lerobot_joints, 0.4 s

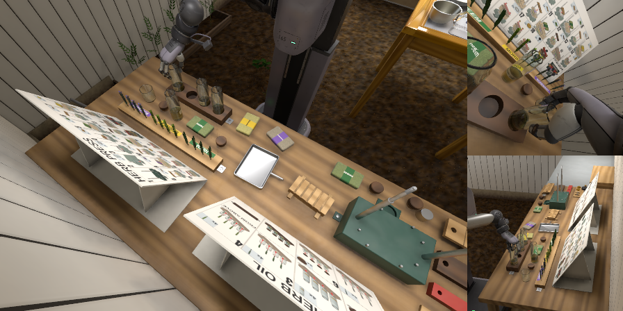R joints 141 70 44 126 66 76 -110, 460 -257 103, -4 -13 -99, 95 -30 0, 32, tips 12 17 104, 20 62 105, 5 62 105, -9 36 47. Torso joints 660. Base. Camera 863 277 652, -40 -28 -87, -58 82 0
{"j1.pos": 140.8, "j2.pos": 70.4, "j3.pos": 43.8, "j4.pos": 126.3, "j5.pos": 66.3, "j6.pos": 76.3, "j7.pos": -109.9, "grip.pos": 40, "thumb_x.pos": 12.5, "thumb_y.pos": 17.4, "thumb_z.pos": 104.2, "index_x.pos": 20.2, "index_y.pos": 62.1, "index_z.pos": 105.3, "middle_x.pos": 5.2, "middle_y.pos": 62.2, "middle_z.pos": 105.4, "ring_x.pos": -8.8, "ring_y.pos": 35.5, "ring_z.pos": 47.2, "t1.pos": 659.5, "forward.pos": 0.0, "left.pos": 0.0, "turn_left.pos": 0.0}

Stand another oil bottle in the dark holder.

{"j1.pos": 140.7, "j2.pos": 70.3, "j3.pos": 43.8, "j4.pos": 126.2, "j5.pos": 66.4, "j6.pos": 76.3, "j7.pos": -110.0, "grip.pos": 44, "thumb_x.pos": 12.5, "thumb_y.pos": 15.2, "thumb_z.pos": 104.3, "index_x.pos": 20.3, "index_y.pos": 65.0, "index_z.pos": 105.6, "middle_x.pos": 5.2, "middle_y.pos": 64.5, "middle_z.pos": 105.4, "ring_x.pos": -8.7, "ring_y.pos": 35.1, "ring_z.pos": 48.0, "t1.pos": 659.5, "forward.pos": 0.0, "left.pos": 0.2, "turn_left.pos": 0.0}
